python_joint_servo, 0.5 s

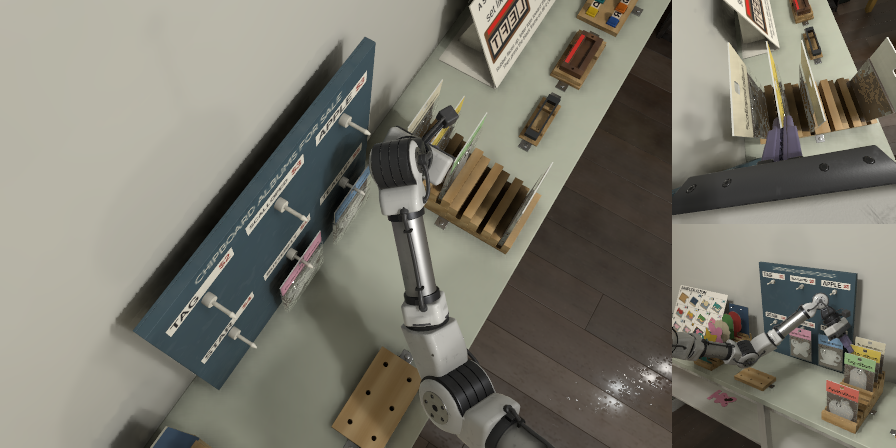R joints 0 54 27 77 -55 -95 -142, 848 -307 202, 10 -62 -77, -99 -17 0, 2. Torso joints 686. Base. Camera 606 187 1162, 26 -27 -93, -73 -68 0
arm.servo_j([-0.005, 0.938, 0.469, 1.339, -0.954, -1.664, -2.472])
arm.gripper.move(0.002)
torso.move(0.686)
base.move(0.000, 0.000, 0.000)

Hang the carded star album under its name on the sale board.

arm.servo_j([0.001, 0.963, 0.458, 1.339, -0.962, -1.685, -2.488])
arm.gripper.move(0.000)
